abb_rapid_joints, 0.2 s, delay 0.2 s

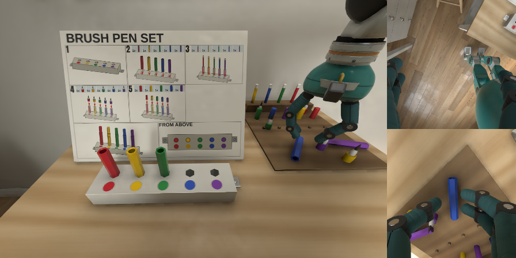R joints 26 84 -32 124 79 -84 17, 310 -373 80, -4 -2 -100, 88 47 -5, 26, tips 0 -22 146, 12 20 147, -12 21 146. L joints 6 129 22 107 -47 94 -60, 314 358 418, 0 -1 -100, 1 -100 1, 126, tips 0 75 145, 12 -74 147, -12 -74 147. Torso joints 486. Base. Head -24 37. Camera 188 -35 277, 73 -33 -60, -41 -91 0
T_ROB_R: MoveAbsJ [25.9,84.3,-32.0,123.9,78.7,-83.5,16.9], vmax, fine, tool0;
T_ROB_R: g_MoveTo 25.9;
T_ROB_R: Set_thumb [0.0,-22.5,145.9];
T_ROB_R: Set_index [11.5,20.4,146.5];
T_ROB_R: Set_middle [-11.5,20.7,146.4];
T_ROB_L: MoveAbsJ [5.9,129.2,22.4,107.4,-46.6,93.7,-60.4], vmax, fine, tool0;
T_ROB_L: g_MoveTo 126.1;
T_ROB_L: Set_thumb [0.0,75.1,145.5];
T_ROB_L: Set_index [11.5,-74.1,146.5];
T_ROB_L: Set_middle [-11.5,-74.1,146.5];
Set_torso [485.9];
Set_base [0.0,0.0,0.0];
Set_head [-24.0,36.6];

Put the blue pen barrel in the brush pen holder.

T_ROB_R: MoveAbsJ [23.7,79.4,-36.0,120.8,71.3,-80.5,16.5], vmax, fine, tool0;
T_ROB_R: g_MoveTo 25.7;
T_ROB_R: Set_thumb [0.0,-21.7,145.9];
T_ROB_R: Set_index [11.5,20.7,146.5];
T_ROB_R: Set_middle [-11.5,20.8,146.4];
Set_base [-0.1,-0.1,0.0];
